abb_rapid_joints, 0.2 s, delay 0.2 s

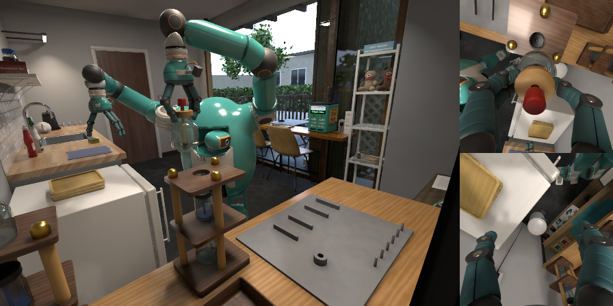R joints 74 127 -43 123 126 -99 -65, 249 -421 1157, 0 -1 -100, 0 100 -1, 126, tips 0 -75 146, 12 74 147, -12 74 147. L joints 132 34 -82 62 -58 105 30, 463 3 1244, 0 0 -100, 87 -50 0, 46, tips 0 32 145, 12 -32 146, -12 -32 147. Torso joints 479. Base. Camera 1083 230 1315, -95 -15 -28, -14 99 -5
T_ROB_R: MoveAbsJ [74.2,126.5,-42.7,122.5,125.7,-98.6,-64.6], vmax, fine, tool0;
T_ROB_R: g_MoveTo 126.1;
T_ROB_R: Set_thumb [0.0,-74.9,145.6];
T_ROB_R: Set_index [11.5,73.6,146.7];
T_ROB_R: Set_middle [-11.5,73.6,146.7];
T_ROB_L: MoveAbsJ [131.6,34.4,-81.9,62.2,-58.4,104.7,29.6], vmax, fine, tool0;
T_ROB_L: g_MoveTo 46.3;
T_ROB_L: Set_thumb [0.0,31.7,145.4];
T_ROB_L: Set_index [11.5,-31.7,146.4];
T_ROB_L: Set_middle [-11.5,-31.7,146.6];
Set_torso [478.7];
Set_base [0.0,0.0,0.0];

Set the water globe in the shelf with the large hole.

T_ROB_R: MoveAbsJ [74.2,126.6,-42.8,122.5,125.7,-98.6,-64.7], vmax, fine, tool0;
T_ROB_L: MoveAbsJ [128.9,37.6,-83.0,61.7,-60.6,105.4,24.7], vmax, fine, tool0;
T_ROB_L: g_MoveTo 31.3;
T_ROB_L: Set_thumb [0.0,14.4,140.5];
T_ROB_L: Set_index [11.5,-17.8,143.4];
T_ROB_L: Set_middle [-11.5,-17.7,143.6];
Set_base [-0.1,0.1,0.0];
